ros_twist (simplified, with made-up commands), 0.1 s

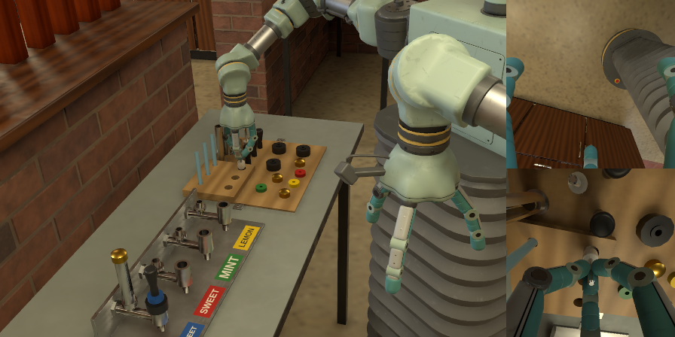R 235 -605 64, 0 0 -100, -38 93 0, 2, tips 0 -9 146, 9 5 146, -7 4 146. L 399 213 354, 0 0 -100, 0 -100 0, 142, tips 0 82 147, 71 -41 147, -71 -41 147. Base. Camera 862 665 849, -40 -76 -51, -87 50 -6

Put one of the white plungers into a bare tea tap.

right_twist: {linear: {x: 0.082, y: 0.085, z: 0.118}, angular: {x: 0.00, y: 0.00, z: 0.00}}
right_gripper: {position: 0.000}
right_thumb: {thumb_x: 0.000, thumb_y: 0.000, thumb_z: 0.000}
right_index: {index_x: 0.000, index_y: 0.000, index_z: 0.000}
right_middle: {middle_x: 0.000, middle_y: 0.000, middle_z: 0.000}
left_twist: {linear: {x: 0.000, y: 0.000, z: 0.000}, angular: {x: 0.00, y: 0.00, z: 0.00}}
left_gripper: {position: 0.142}
left_thumb: {thumb_x: 0.000, thumb_y: 0.000, thumb_z: 0.000}
left_index: {index_x: 0.000, index_y: 0.000, index_z: 0.000}
left_middle: {middle_x: 0.000, middle_y: 0.000, middle_z: 0.000}
cmd_vel: {linear: {x: 0.000, y: 0.000}, angular: {z: 0.00}}
